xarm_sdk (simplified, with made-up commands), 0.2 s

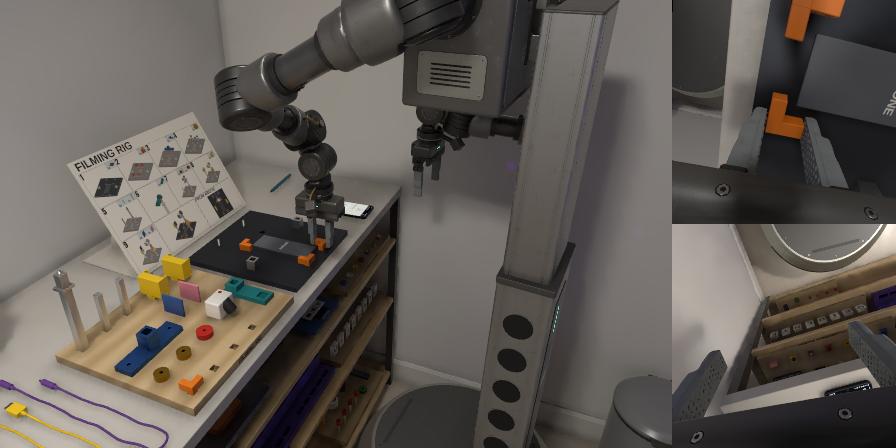R 226 -222 97, 0 0 -100, 0 100 0, 110. L 376 77 30, -1 0 -100, 99 10 -1, 32. Base. Camera -258 1043 703, 46 -75 -48, -86 -51 -2
right.set_servo_cartesian([226.0, -221.8, 96.9, 180.0, 0.0, -180.0])
right.set_gripper_position(850)
left.set_servo_cartesian([376.1, 77.5, 29.9, -179.4, 0.0, 95.9])
left.set_gripper_position(244)
base.move(0.0, 0.0, 0.0)

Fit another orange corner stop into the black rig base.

right.set_servo_cartesian([226.1, -221.9, 96.8, 180.0, 0.0, -180.0])
left.set_servo_cartesian([376.3, 77.5, 29.8, -179.4, 0.0, 96.0])
left.set_gripper_position(340)
